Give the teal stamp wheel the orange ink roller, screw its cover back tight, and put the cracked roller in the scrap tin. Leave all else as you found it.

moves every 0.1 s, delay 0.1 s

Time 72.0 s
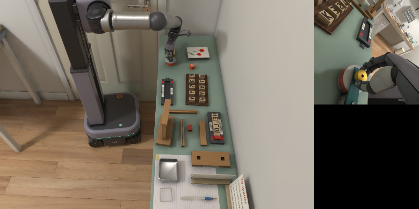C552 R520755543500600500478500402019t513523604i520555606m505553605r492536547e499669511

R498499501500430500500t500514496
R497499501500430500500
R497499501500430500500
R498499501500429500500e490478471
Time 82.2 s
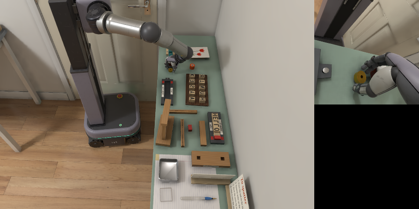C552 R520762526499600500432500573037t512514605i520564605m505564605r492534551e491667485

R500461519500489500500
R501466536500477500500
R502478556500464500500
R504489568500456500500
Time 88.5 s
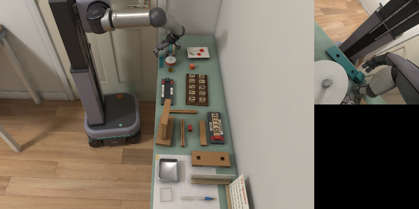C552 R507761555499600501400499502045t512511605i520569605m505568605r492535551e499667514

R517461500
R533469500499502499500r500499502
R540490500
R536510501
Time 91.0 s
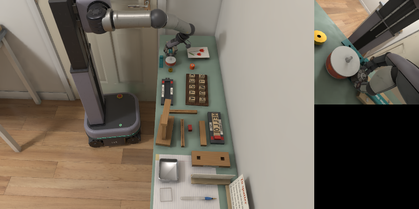C552 R521760555500600500400500504024t513520604i520556605m505556605r492534554e499673519

R499471501500502500500i499492498m500493498
R498464502500505500500t501512497i499493498m499494498r500500498
R494467509499518500500t501509498i499494499m499495499r500500498
R488477518499538500500r500500498
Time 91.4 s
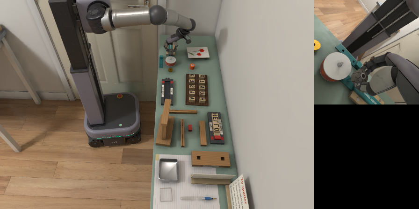C552 R521749556500600500401500510023t513520604i520556605m505556605r492534551e499665515

R483490526500557500500r500500498e494481467
R480498530500567500500t501511497r500501498
R479501532500571500500t501512497i499493498m500495498
R479503532500571500500t501514497i499492498m500494498r500501499
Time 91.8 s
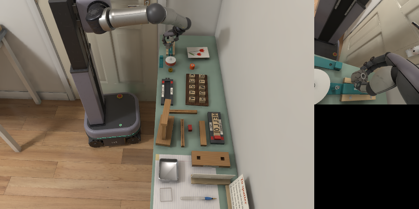C552 R516747564500600499424501564023t513520604i520556606m505556605r492534549e497660508

R480509531501567500500r500501499
R482521527501560500500
R487532519501545500500
R493539510500526500500r500501499
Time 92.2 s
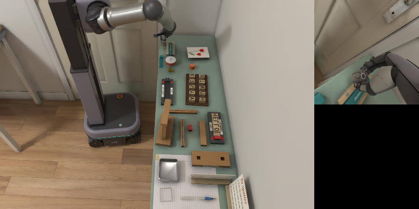C552 R509752574500600500495500600023t513520604i520556605m505556605r492535548e495653505

R497535504
R499523501t501512497i499493498
R499511501t500510498i499494499m500496499
R499504501
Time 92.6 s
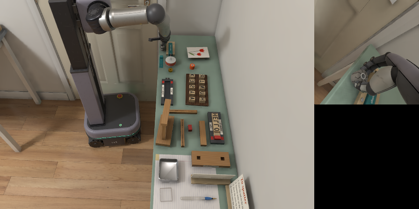C552 R508762575499600500504500600023t513520604i520556606m505556605r492536547e497660507

Ri499494498
Rt501510498m500495498
hold
hold
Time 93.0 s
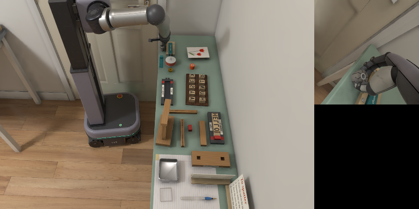C552 R508762575500600500504500600023t513520605i520556605m505555605r492536547e497661507

Rt501508498i500496499m500497499
R499499500500499500500t500503500i500499500m500499500
Rt500499500i500501500m500501500
R500499500500500500500t500498500i500502500m500502500
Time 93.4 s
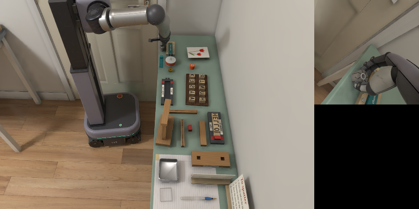C552 R508762575500600500504500600025t513519605i520556605m505556605r492536547e497661507

Rt500497500i500503500m500503500
R500499501t500496500i500504500m500504500
R499495501t500490500i500511500m500512500r500499504
R499490501t500492500
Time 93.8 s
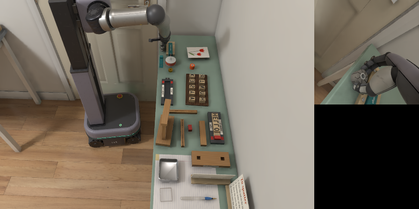C552 R508762575500600500504500600033t513515605i520561605m505560605r492536547e497661507

R499479500t500495500i500507500r500499504
R502469498500501500500r500499504
R512466488500505500500r500499504
R526470475500509500500r500499503
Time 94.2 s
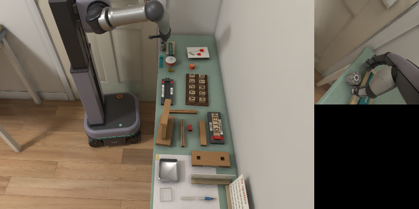C552 R509755575500600500505500600048t513508605i520569605m505569605r492534553e496656506

R540481462500513500500
R549490453500516500500r500500501
R553497449500517500500
R554499447499518500500
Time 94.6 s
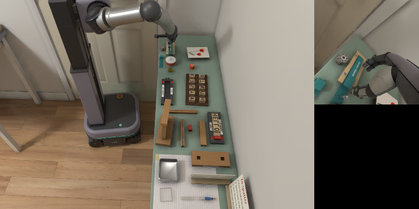C552 R522749562500600500520500598049t513508605i520569605m505570605r492534555e492650498

R554500448499518500500
R554500448499518500500
R552503450500517500500
R548507454500516499500
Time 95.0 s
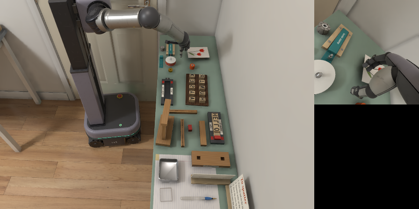C552 R543749542499600500542500591049t513508605i520569605m505570605r492534555e491655489

R535516466500512499500
R521523480
R509524492499503500500
R503518497
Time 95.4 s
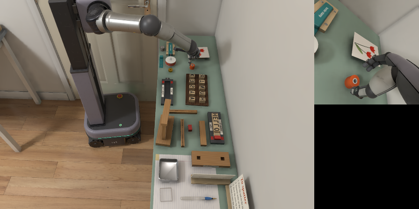C552 R553756533499600500551500586049t513508605i520569605m505570605r492534555e492663488

R500510500
hold
hold
R499499501
